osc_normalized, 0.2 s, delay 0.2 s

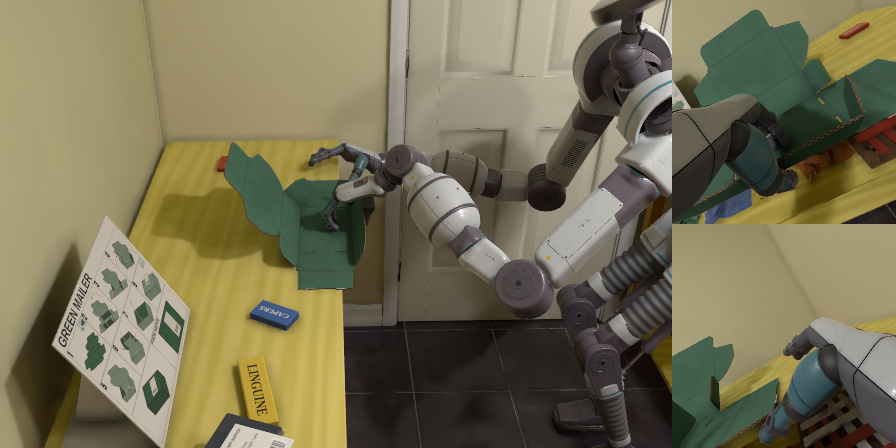R 838 -325 816, 69 69 -24, 71 -56 44, 117, tips 22 -12 152, 30 123 156, 6 128 155. L 795 -32 817, 15 -7 -99, -99 1 -15, 44, tips 21 -25 153, 30 -90 155, 6 -90 152. Base. Camera 834 1729 1902, 0 -85 -52, -100 1 -1

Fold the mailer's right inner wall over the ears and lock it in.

[0.035, 0.001, 0.102, 0.006, 0.003, 0.008, -0.97, 0.000, 0.000, 0.000, 0.000, 0.000, 0.000, 0.000, 0.000, 0.000, 0.001, -0.003, 0.001, 0.004, 0.025, -0.002, 0.23, 0.000, 0.000, 0.000, 0.000, 0.000, 0.000, -0.006, -0.002, 0.007, 0.000, 0.000, 0.000]
